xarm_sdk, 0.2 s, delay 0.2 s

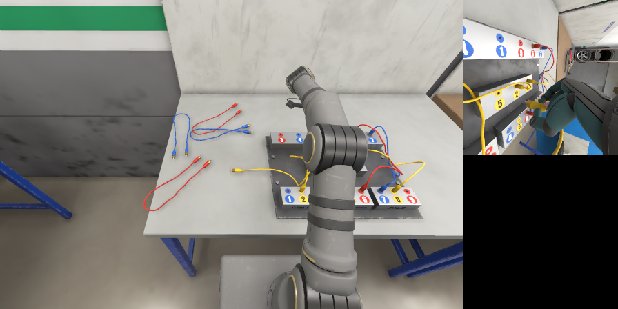R 493 -156 158, -61 -10 -78, 26 -96 -8, 3, tips 14 27 90, 15 47 92, 5 38 53. Base. Head 0 50. Camera 17 158 651, 64 0 -77, 0 -100 0
arm.set_servo_cartesian([493.1, -155.9, 158.1, -174.2, 38.0, 18.8])
arm.set_gripper_position(30)
arm.move_thumb(14.4, 27.1, 90.0)
arm.move_index(15.4, 47.1, 91.8)
arm.move_middle(5.3, 37.9, 52.5)
base.move(0.0, 0.0, 0.0)
head.move(0.0, 50.0)

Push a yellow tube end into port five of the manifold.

arm.set_servo_cartesian([491.0, -165.6, 83.5, -173.9, 41.2, 18.6])
arm.set_gripper_position(0)
arm.move_thumb(15.4, 34.6, 86.7)
arm.move_index(17.1, 38.8, 87.4)
